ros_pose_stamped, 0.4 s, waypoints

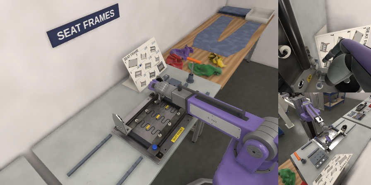R 715 -240 99, 8 -68 -73, 99 11 1, 9, tips 15 27 122, 15 68 123, 7 35 85, -8 31 76, -18 32 68. Base. Camera 166 605 999, 47 -56 -68, -79 -61 -4
pose: {position: {x: 0.7149, y: -0.2402, z: 0.0988}, orientation: {x: 0.622, y: 0.693, z: -0.241, w: 0.274}}
gripper: {position: 0.0094}
thumb: {thumb_x: 0.0147, thumb_y: 0.0272, thumb_z: 0.1221}
index: {index_x: 0.0150, index_y: 0.0681, index_z: 0.1229}
middle: {middle_x: 0.0066, middle_y: 0.0352, middle_z: 0.0851}
ring: {ring_x: -0.0084, ring_y: 0.0314, ring_z: 0.0763}
little: {little_x: -0.0183, little_y: 0.0322, little_z: 0.0680}
base: {forward: 0.0000, left: 0.0000, turn_left: 0.000}

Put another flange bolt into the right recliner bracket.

pose: {position: {x: 0.7908, y: -0.2497, z: 0.1046}, orientation: {x: 0.713, y: 0.669, z: -0.161, w: 0.133}}
gripper: {position: 0.0084}
thumb: {thumb_x: 0.0147, thumb_y: 0.0281, thumb_z: 0.1221}
index: {index_x: 0.0150, index_y: 0.0669, index_z: 0.1230}
middle: {middle_x: 0.0066, middle_y: 0.0356, middle_z: 0.0865}
ring: {ring_x: -0.0084, ring_y: 0.0314, ring_z: 0.0774}
little: {little_x: -0.0183, little_y: 0.0322, little_z: 0.0706}
base: {forward: -0.0002, left: 0.0000, turn_left: 0.000}
